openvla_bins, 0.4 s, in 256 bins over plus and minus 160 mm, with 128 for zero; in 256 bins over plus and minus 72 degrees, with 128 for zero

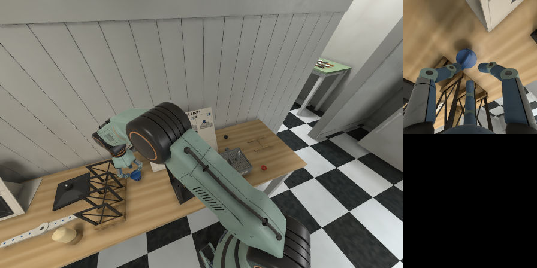R -354 185 686, -1 70 71, 60 57 -56, 38, tips 0 -27 146, 23 14 146, -23 14 146. Base. Camera 724, 0 -70 -71

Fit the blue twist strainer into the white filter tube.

125 144 149 129 129 128 68 128 128 128 128 128 128 128 128 128 128 128 128
